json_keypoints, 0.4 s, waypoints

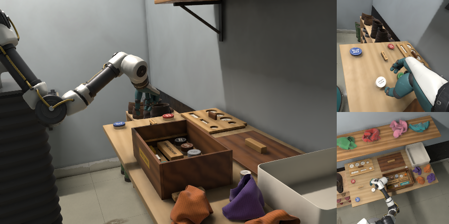R 494 -259 130, -9 18 -98, 88 47 0, 51, tips 15 14 124, 24 80 126, 7 80 125, -10 40 66, -21 39 59. Base. Camera -71 -1401 476, 49 83 -27, 85 -52 -6
{"arm": {"points": [504.9, -280.8, 247.2, 462.1, -275.8, 129.7, 525.0, -242.5, 129.8], "thumb": [14.9, 13.7, 124.4], "index": [23.8, 80.0, 125.7], "middle": [6.6, 79.7, 125.3], "ring": [-10.2, 40.4, 66.0], "little": [-21.3, 39.3, 59.2]}, "base": [0.0, 0.0, 0.000]}

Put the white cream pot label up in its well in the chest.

{"arm": {"points": [506.0, -263.1, 190.7, 462.4, -261.9, 73.3, 522.5, -223.4, 73.1], "thumb": [14.9, 13.8, 124.4], "index": [23.8, 80.4, 125.7], "middle": [6.5, 79.4, 125.2], "ring": [-10.3, 40.2, 65.5], "little": [-21.0, 39.4, 59.1]}, "base": [0.1, -0.1, 0.000]}
